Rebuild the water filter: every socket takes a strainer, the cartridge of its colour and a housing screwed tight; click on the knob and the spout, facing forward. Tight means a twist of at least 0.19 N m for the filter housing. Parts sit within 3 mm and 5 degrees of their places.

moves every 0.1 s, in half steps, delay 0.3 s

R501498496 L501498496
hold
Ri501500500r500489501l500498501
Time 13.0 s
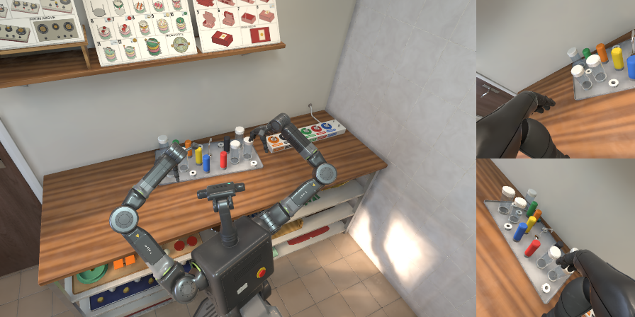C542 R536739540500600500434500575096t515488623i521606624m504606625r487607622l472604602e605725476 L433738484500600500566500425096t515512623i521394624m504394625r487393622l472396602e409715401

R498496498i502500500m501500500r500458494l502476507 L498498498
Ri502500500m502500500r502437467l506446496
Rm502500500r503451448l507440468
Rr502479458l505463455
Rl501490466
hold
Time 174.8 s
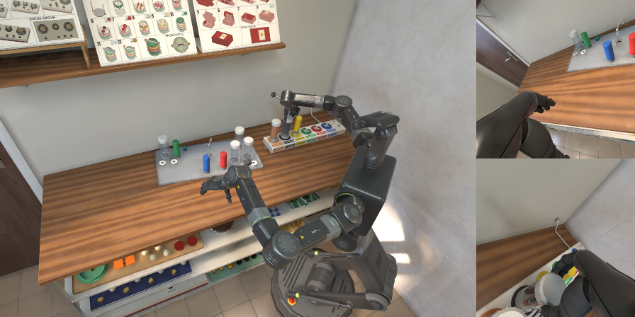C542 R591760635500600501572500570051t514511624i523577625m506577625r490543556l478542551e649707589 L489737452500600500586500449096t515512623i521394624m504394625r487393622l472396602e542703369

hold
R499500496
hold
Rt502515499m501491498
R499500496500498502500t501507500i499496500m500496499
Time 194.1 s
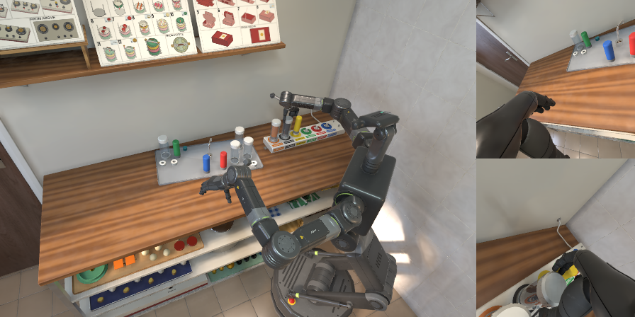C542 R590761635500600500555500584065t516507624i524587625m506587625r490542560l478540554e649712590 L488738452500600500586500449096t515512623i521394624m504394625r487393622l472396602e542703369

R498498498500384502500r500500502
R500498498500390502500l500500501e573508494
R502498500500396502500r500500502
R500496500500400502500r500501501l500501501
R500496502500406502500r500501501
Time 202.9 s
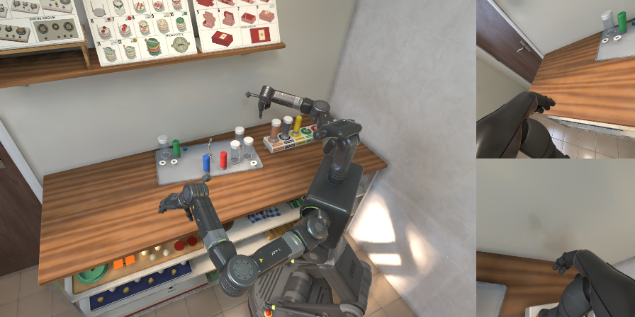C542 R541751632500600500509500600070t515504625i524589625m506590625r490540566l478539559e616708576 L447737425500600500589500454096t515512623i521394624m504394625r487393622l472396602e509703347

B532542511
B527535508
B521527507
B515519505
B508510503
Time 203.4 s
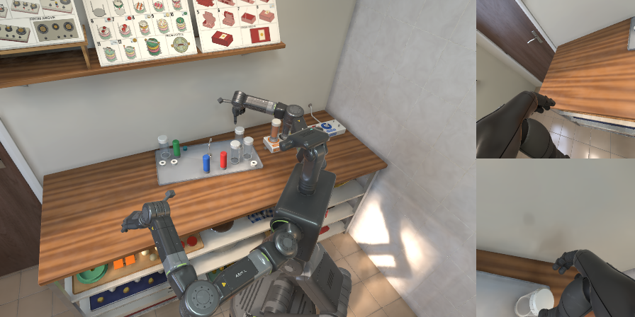C542 R504751615500600500505500600070t515504625i524589625m506590625r490540566l478539559e580708562 L419738404501600500591500458096t515512623i521394624m504394625r487393622l472396602e484703328

B505505501
B507507502
B514514504
B523523506
B530531508
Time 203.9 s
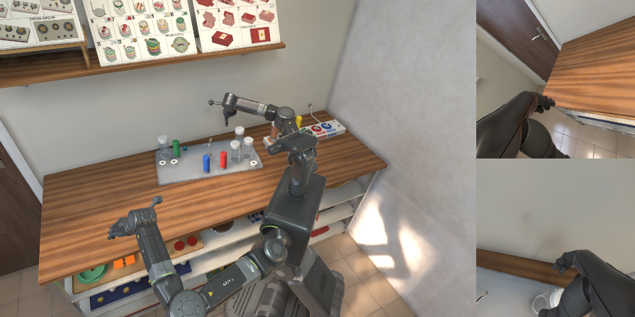C542 R494751610500600500504500600070t515504625i524589625m506590625r490540566l478539559e568708557 L412737398500600500591500459096t515512623i521394624m504394625r487393622l472396602e475703322

B536538510
B541543512
B545546513
B546548513
B547549513
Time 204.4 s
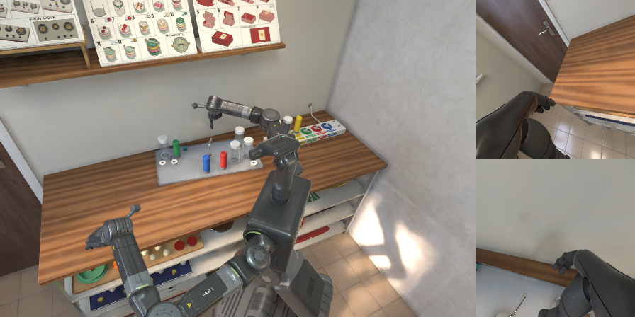C542 R469751600500600500501500600070t515504625i524589625m506590625r490540566l478539559e547708550 L393738386500600500593500462096t515512623i521394624m504394625r487393622l472396602e461703313

B547549513
B545546513
B541543512
B537539510
B531532508
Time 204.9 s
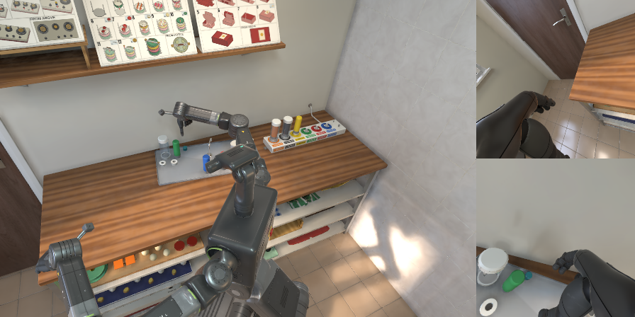C542 R427751582500600500496500600070t515504625i524589625m506590625r490540566l478539559e509708536 L362738364500600500594500467096t515512623i521394624m504394625r487393622l472396602e434703295

B525525507
B517517505
B509510503
hold
hold
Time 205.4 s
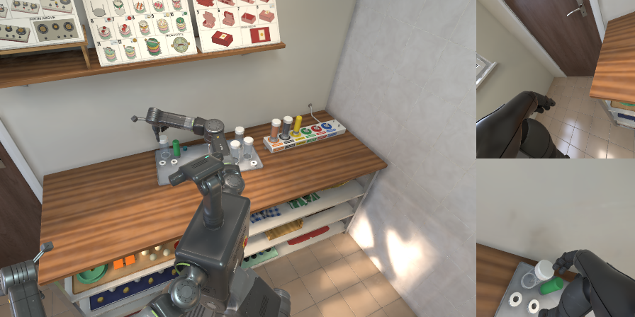C542 R400751567500600501493499600070t515504625i524589625m506590625r490540566l478539559e481708524 L341738347501600500595499470096t515512623i521394624m504394625r487393622l472396602e414703280

hold
hold
hold
hold
hold
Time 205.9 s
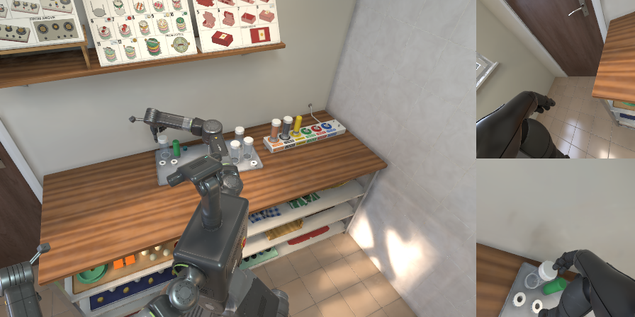C542 R399751567500600500492500600070t515504625i524589625m506590625r490540566l478539559e478708522 L341737347500600500595500470096t515512623i521394624m504394625r487393622l472396602e412703278

hold
hold
hold
hold
R501506513500494500500
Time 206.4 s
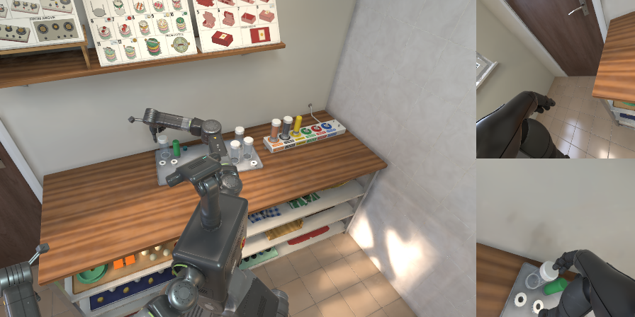C542 R398751567500600500492500600070t515504625i524589625m506590625r490540566l478539559e477708522 L340737347500600500595500470096t515512623i521394624m504394625r487393622l472396602e412703278

R504516530500486500500
R509528551500478500500
R508536563500474500500
R509540568500472502500
R508540563502474502500
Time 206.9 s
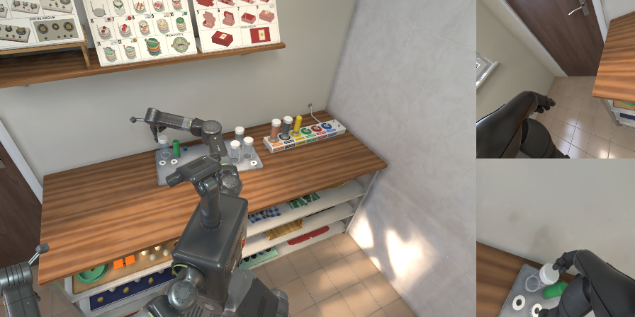C542 R398754570500600500486500599070t515504625i524589625m506590625r490540566l478539559e477709522 L340738347500600500595500470096t515512623i521394624m504394625r487393622l472396602e412703278

R507532549502480500500
R503520531502486500500
R501508515
hold
hold
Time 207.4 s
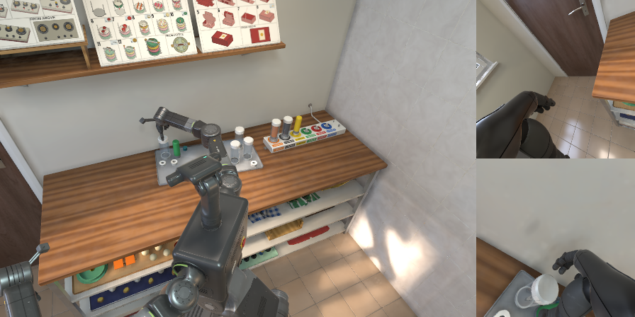C542 R399763585501600500466500594070t515504625i524589625m506590625r490540566l478539559e477714522 L340737347500600500595500470096t515512623i521394624m504394625r487393622l472396602e412703278

hold
hold
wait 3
R502512498
R502526498
R502536498
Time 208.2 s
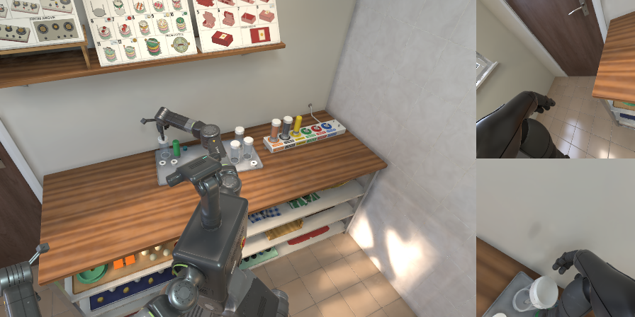C542 R399764587500600500464500593070t515504625i524589625m506590625r490540566l478539559e476715522 L340737347500600500595500470096t515512623i521394624m504394625r487393622l472396602e412703278

R502532500
R502520500
hold
hold
hold
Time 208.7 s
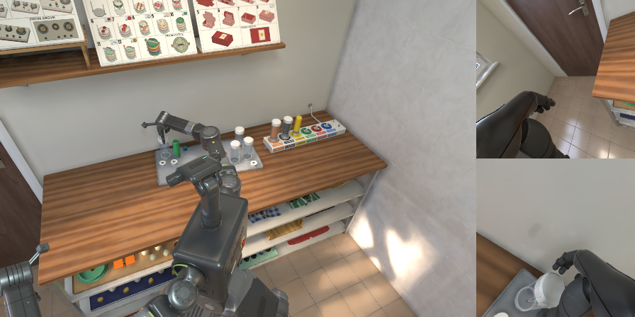C542 R399770587500600500464500593070t515504625i524589625m506590625r490540566l478539559e476717522 L340737347500600500595500470096t515512623i521394624m504394625r487393622l472396602e412703278

hold
Rt500502500i500496500m500497500
Rt500504500i500493500m500495500
Rm500495500
Rt499504500i500494500m500495500
Rt499504500i500494500m500495500
Rt500504500m500495500
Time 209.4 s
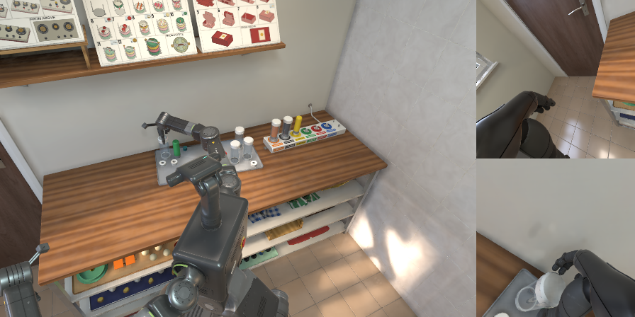C542 R399772587500600500464500593065t516506625i524585625m506587625r490540566l478539559e476718522 L340737347500600500595500470096t515512623i521394624m504394625r487393622l472396602e412703278

Rt500504500i500495500m500495500
Rt500499500i500501500m500495500
Rt500501500i499500500m501500500
Rt501512499i499495500m500496499r500500499l500501499
Rt502524497i499489499m500491498r500500497l501500497
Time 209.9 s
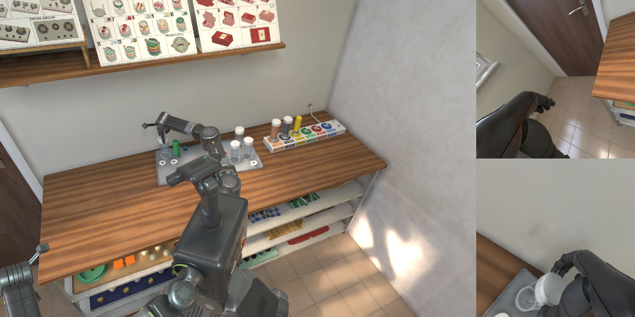C542 R399772587500600500464500593054t515510625i524578625m506580625r490540566l478539559e476718522 L340737347500600500595500470096t515512623i521394624m504394625r487393622l472396602e412703278

Rt502530494i499485497m499487496l501501497
R501492496m500487496r500500497
R500474492500498500500t502529494i499483497m500484496r500500497l501500498
R498448483500494500500r500500497l500500498e510474502
R491418469500490500500r500500497l500500498
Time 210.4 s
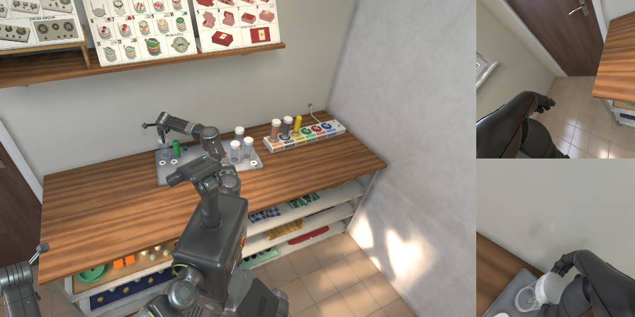C542 R399772587500600500464500593051t515513624i524578625m506579625r490540564l479539557e476718522 L340737347500600500595500470096t515512623i521394624m504394625r487393622l472396602e412703278

R486394454500486500500
R481382440500482500500t501530493m499486496r500501497l500501498
R477378431500478500500
R474376424498476500500
R473378422498476500500r500501499l500501498e490452490
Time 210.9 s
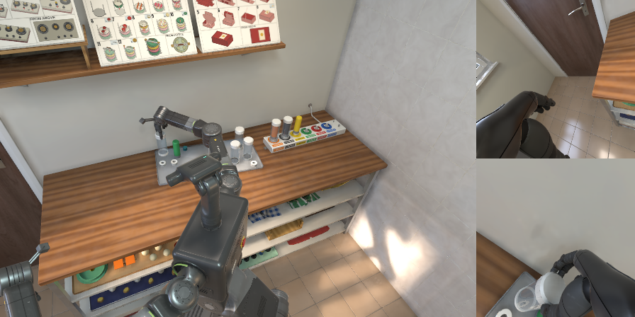C542 R398761583500600500460500592050t515513625i525577625m507578625r490540560l479540554e478712523 L340737347500600500595500470096t515512623i521394624m504394625r487393622l472396602e412703278

R476388427498478500500
R480400436500482500500
R484424451500486500500t502530494r499501499
R491448467500490500500
R498472483
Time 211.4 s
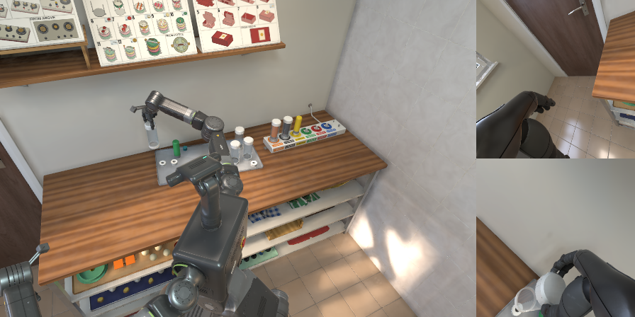C542 R391729564500600500442500582050t515513624i525577625m506578625r490541557l478541551e478702521 L340738347500600500595500470096t515512623i521394624m504394625r487393622l472396602e412703278

hold
hold
hold
hold
B499499500
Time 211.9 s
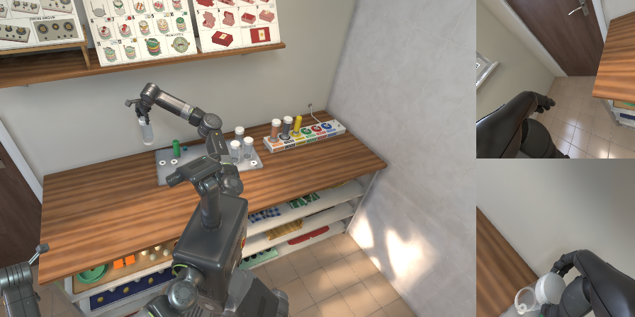C542 R389718557500600500436500577050t515513624i525577625m506578625r490542556l478542551e476698519 L340737347500600500595500470096t515512623i521394624m504394625r487393622l472396602e412703278

B495494496
B486485490
B475474482
B466465476
R517498508 B460459472
B458457470
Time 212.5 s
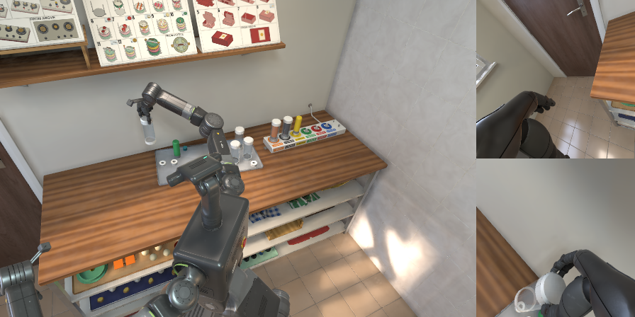C542 R391718558501600500437500578050t515513624i525577625m506578625r490542556l478542551e481698522 L341738348501600500595499469096t515512623i521394624m504394625r487393622l472396602e414703281

B458457470
Rt503530494i497484497r500501499 B462461473
B468467478
B477476484
B488487491
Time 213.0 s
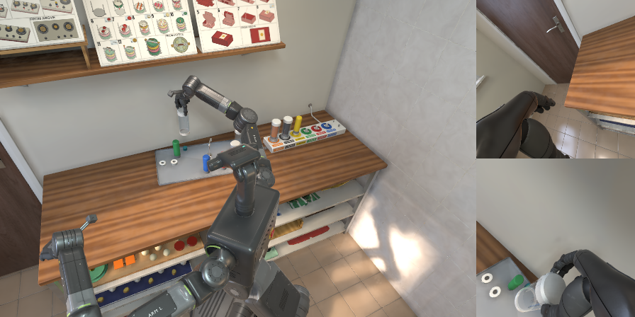C542 R439718582500600500446500584050t515513624i525577625m506578625r490542556l478542551e520698535 L367737379500600500591500459096t515512623i521394624m504394625r487393622l472396602e429703301

B495493495
B493489493
B484478487
B476466480
B470457474
